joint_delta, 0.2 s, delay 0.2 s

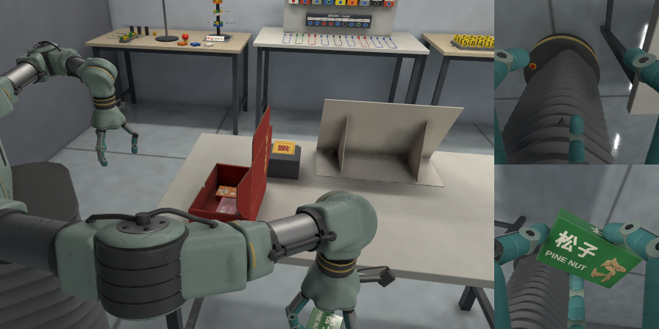R joints 107 56 -121 64 -103 96 -60, 541 -507 897, 0 0 -100, -81 -58 0, 60, tips 0 -38 146, 33 19 146, -33 19 147. L joints 101 60 -94 133 -118 109 28, 358 263 922, 0 0 -100, 98 -17 0, 101, tips 0 58 147, 50 -29 147, -51 -29 146. Torso joints 296. Base. Camera 213 -808 1469, 43 75 -50, 87 -49 1

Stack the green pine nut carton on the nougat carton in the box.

R504498499508496503508485t500506499i488495497m513495497 L499509499499500497491501t500501500i500500499m500500500 B509534463
